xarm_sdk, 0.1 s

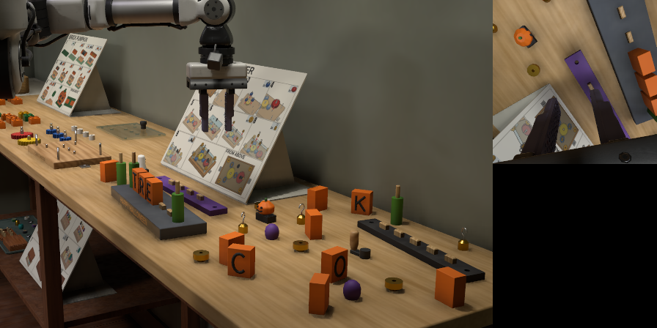R 698 133 177, -1 0 -100, -95 31 1, 35. Base. Camera 16 -1101 434, 51 83 -23, 86 -52 0
arm.set_servo_cartesian([698.3, 133.4, 176.7, 179.7, -0.1, -107.9])
arm.set_gripper_position(270)
base.move(0.0, 0.0, 0.0)

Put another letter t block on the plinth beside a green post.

arm.set_servo_cartesian([741.7, 110.6, 162.7, 180.2, -0.1, -123.4])
base.move(0.0, 0.2, 0.0)
